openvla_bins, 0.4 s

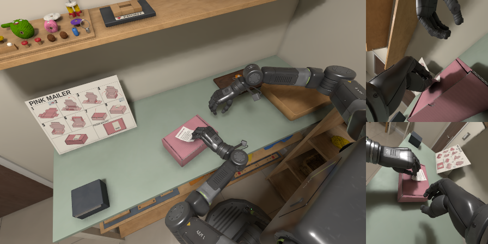R 174 -50 846, -5 61 79, -98 11 -15, 24, tips 15 27 124, 21 66 126, 4 66 125, -12 67 122, -28 69 109. L 71 58 833, -61 3 79, 37 90 25, 0, tips 16 -40 124, 21 -50 126, 4 -50 124, -12 -52 121, -27 -49 110. Base. Camera 1640, -4 -59 -80

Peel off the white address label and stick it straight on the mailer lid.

128 128 128 128 128 128 64 128 128 128 128 128 128 128 128 128 128 128 128 128 128 128 131 135 134 128 128 128 1 128 126 127 128 129 127 128 128 128 128 128 128 128 128 128 128 128 128
